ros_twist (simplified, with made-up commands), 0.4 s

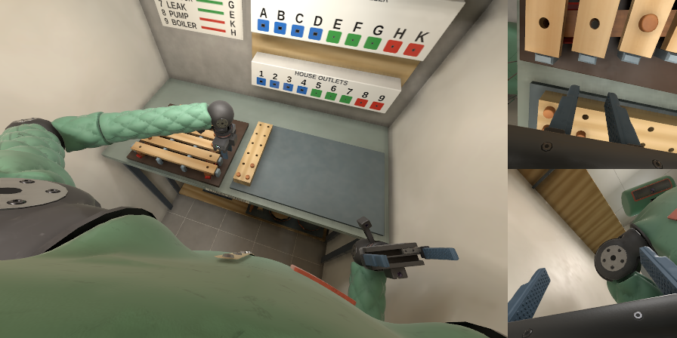R 271 -245 1220, -19 5 98, -39 91 -12, 110. L 559 283 953, 0 0 -100, 100 -1 0, 32. Base. Camera 121 25 1631, 50 16 -85, 31 -95 0

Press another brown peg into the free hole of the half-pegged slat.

right_twist: {linear: {x: 0.000, y: -0.001, z: 0.000}, angular: {x: 0.00, y: 0.00, z: 0.00}}
right_gripper: {position: 0.110}
left_twist: {linear: {x: 0.006, y: -0.217, z: -0.035}, angular: {x: 0.00, y: 0.00, z: 0.00}}
left_gripper: {position: 0.032}
cmd_vel: {linear: {x: 0.000, y: 0.000}, angular: {z: 0.000}}
